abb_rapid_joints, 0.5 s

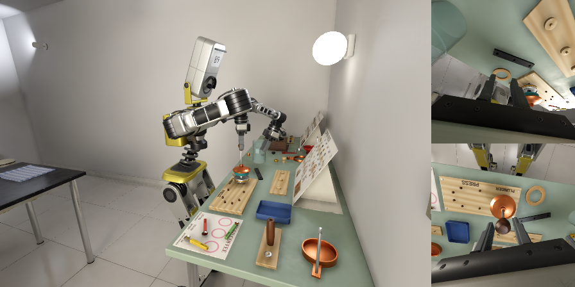R joints 109 8 -91 118 -72 83 -93, 259 33 1019, 0 0 -100, -37 93 0, 39. L joints 102 64 -110 109 -63 88 -110, 333 255 943, -39 -23 -89, 50 -87 0, 32. Torso joints 407. Base. Camera 549 -974 1314, -38 89 -26, 92 38 -5
T_ROB_R: MoveAbsJ [109.3,8.1,-91.1,117.7,-72.2,82.9,-93.3], vmax, fine, tool0;
T_ROB_R: g_MoveTo 39.4;
T_ROB_L: MoveAbsJ [101.6,64.2,-110.4,108.6,-62.6,87.5,-109.6], vmax, fine, tool0;
T_ROB_L: g_MoveTo 32.2;
Set_torso [406.5];
Set_base [0.0,0.0,0.0];

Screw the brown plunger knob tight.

T_ROB_R: MoveAbsJ [106.1,8.0,-88.7,117.8,-74.4,85.9,-128.0], vmax, fine, tool0;
T_ROB_R: g_MoveTo 0.4;
T_ROB_L: MoveAbsJ [101.5,64.2,-110.4,108.6,-62.7,87.4,-109.6], vmax, fine, tool0;
Set_torso [407.4];
